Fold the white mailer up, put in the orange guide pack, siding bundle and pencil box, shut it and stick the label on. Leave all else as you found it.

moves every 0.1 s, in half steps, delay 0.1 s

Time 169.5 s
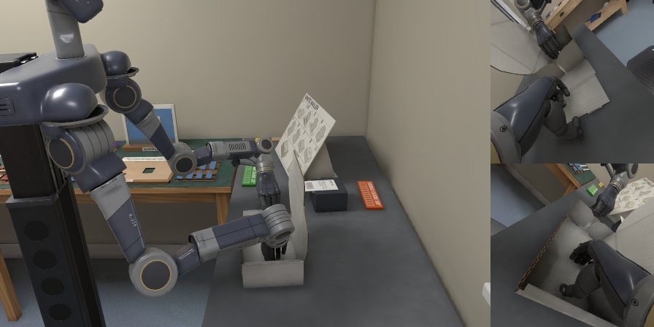C524 R508680494501600501497499600058t516509624i521582625m504580625r488583622l472586609e446635431 L508684569502599483494517598031t517485608i516422608m506456574r490460566l478461559e440633577

L499484485501502502500t499495497
Rt499503501i500500501 L501482484503502501500t499495497
L500482480504502500500
L500480478505500502500
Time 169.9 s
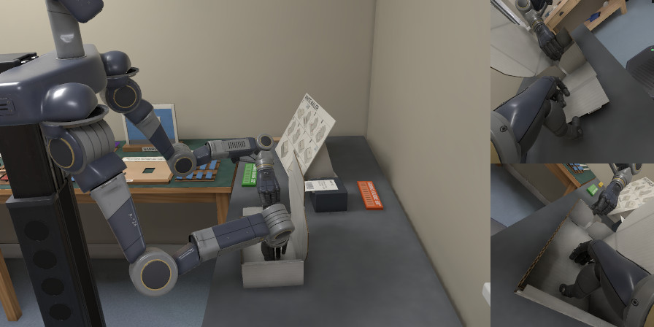C524 R508680494501600501497499600059t516508624i521582625m504582625r488583622l472586609e446635431 L508680569502599486494514599031t516485608i516422608m506456574r490460566l478461559e439633576

L501478473505500502500t498494497
L501476469507502501500t499494496
L501476464505502502500
L501478460504502503500
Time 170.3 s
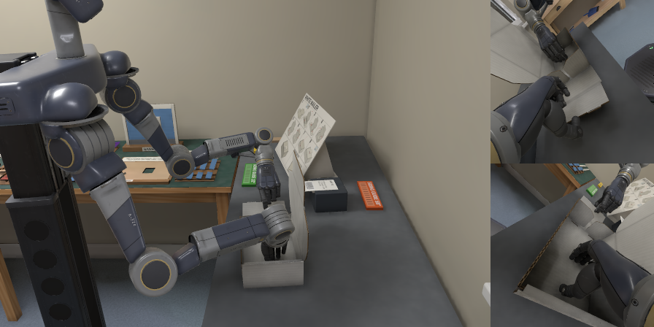C524 R508680494501600501497499600059t516508624i521582625m504582625r488583622l472586609e446635431 L508673566502600491493509599029t516483607i516422608m506456574r490460566l478461559e439634575

L501482455
L501486451
L500492449t498499499
L502498448496502502500t498501500
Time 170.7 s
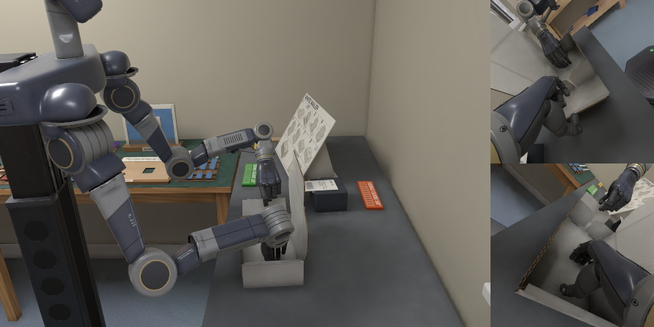C524 R508680493501600501498499600058t516509624i521583625m504582625r488583622l472586609e446635431 L508668558501600493494507600024t516478605i516422608m506456574r490460566l478461559e439635572

L502502453492502502500t499503501
L504508456483500501500t499504501
L503514465480500500500t499505501
Ri500499500 L501516475482500500500t499505501
